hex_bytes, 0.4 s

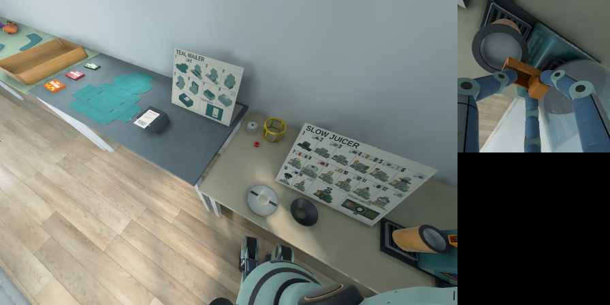R 710 503 6, 16 98 -10, 86 -19 -47, 32, tips 0 -32 147, 19 8 150, -18 7 150. Base. Camera 1462, 0 85 53, 100 0 0

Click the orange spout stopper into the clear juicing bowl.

7FC800840800800800E1C800800800800800800800800800800800800
